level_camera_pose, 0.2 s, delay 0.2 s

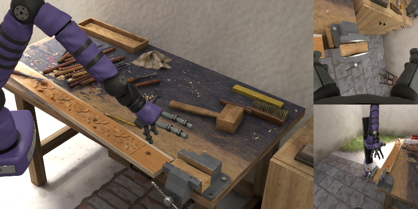R 59 969 1192, 70 71 -12, 51 -61 -61, 126, tips 19 -101 127, 18 101 129, -18 101 129, -18 -101 130. Camera 1204, 0 58 82, 100 -1 0
R515742548570571488551439439126t500500500i500500500m500500500r500500500

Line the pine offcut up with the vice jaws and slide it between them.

R514742549570571488552439440126i500501499m500501499r500499499
